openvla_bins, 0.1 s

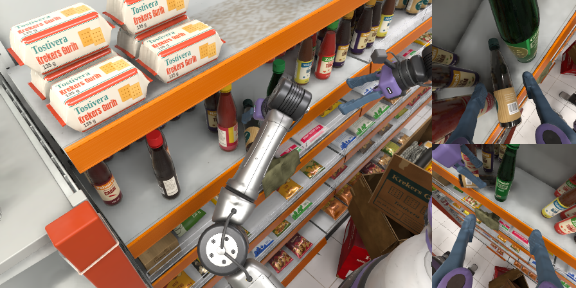R 344 -126 804, -65 24 73, 42 -68 60, 100. L 122 -66 842, -14 12 98, 99 12 12, 69. Camera 1952, -7 -68 -73

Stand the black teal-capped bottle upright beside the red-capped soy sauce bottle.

128 128 128 128 128 128 255 124 131 136 121 129 123 171
